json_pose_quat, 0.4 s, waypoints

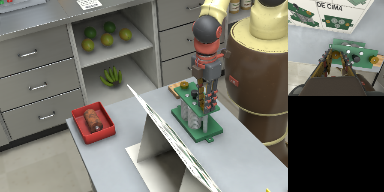R 530 260 143, 2 0 -100, 13 -99 0, 29. Base. Camera 1118 1112 968, -32 -73 -60, -89 45 -9
{"arm": {"position": [0.530, 0.260, 0.143], "rotation": [0.000, -0.998, -0.066, -0.008], "gripper": 0.029}, "base": [0.000, 0.000, 0.000]}

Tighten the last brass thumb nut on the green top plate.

{"arm": {"position": [0.529, 0.260, 0.143], "rotation": [0.002, -0.939, 0.343, -0.003], "gripper": 0.020}, "base": [0.000, -0.001, 0.000]}
